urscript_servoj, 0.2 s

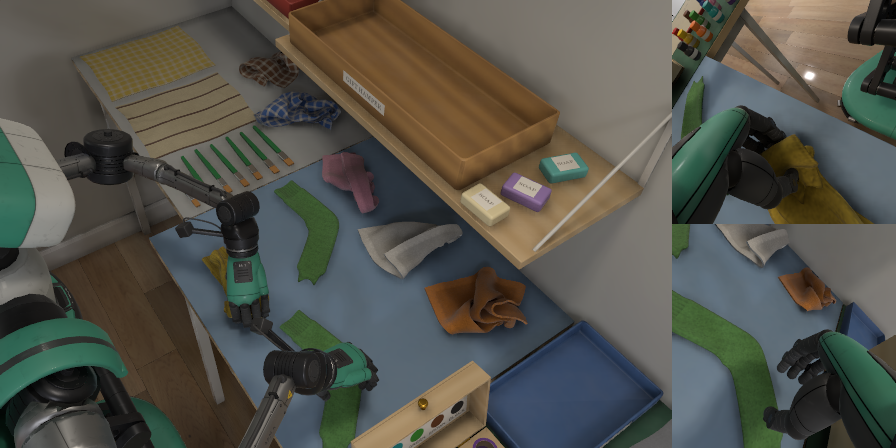R joints 68 96 -61 130 67 -52 37, 463 -326 83, 0 0 -100, 99 11 0, 42, tips 15 18 124, 21 75 125, 4 76 125, -13 76 122, -27 78 109. L joints 80 22 -76 97 90 -78 -48, 422 -50 19, 7 14 -99, 47 87 16, 22, tips 16 -34 122, 21 -68 124, 4 -73 124, -13 -72 122, -27 -74 109. Torso joints 171. Base. Camera 144 -751 1092, 39 54 -75, 82 -58 1
servoj([1.1850, 1.6773, -1.0636, 2.2722, 1.1761, -0.9099, 0.6490]) # right
rq_move(142) # right
set_thumb([0.015, 0.018, 0.124]) # right
set_index([0.021, 0.075, 0.125]) # right
set_middle([0.004, 0.076, 0.125]) # right
set_ring([-0.013, 0.076, 0.122]) # right
set_little([-0.027, 0.078, 0.109]) # right
servoj([1.4013, 0.3900, -1.3348, 1.6894, 1.5794, -1.3587, -0.8435]) # left
rq_move(198) # left
set_thumb([0.016, -0.034, 0.122]) # left
set_index([0.021, -0.068, 0.124]) # left
set_middle([0.004, -0.073, 0.124]) # left
set_ring([-0.013, -0.072, 0.122]) # left
set_little([-0.027, -0.074, 0.109]) # left
set_torso([0.171])
set_base([0.000, 0.000, 0.0000])

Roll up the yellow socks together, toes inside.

set_index([0.021, 0.076, 0.125]) # right
set_middle([0.004, 0.075, 0.125]) # right
set_little([-0.028, 0.078, 0.109]) # right
servoj([1.4169, 0.3712, -1.3505, 1.6861, 1.5603, -1.3749, -0.8177]) # left
rq_move(220) # left
set_thumb([0.016, -0.038, 0.121]) # left
set_index([0.021, -0.063, 0.123]) # left
set_middle([0.004, -0.068, 0.123]) # left
set_ring([-0.013, -0.066, 0.122]) # left
set_little([-0.027, -0.068, 0.109]) # left
set_base([0.000, 0.000, 0.0002])
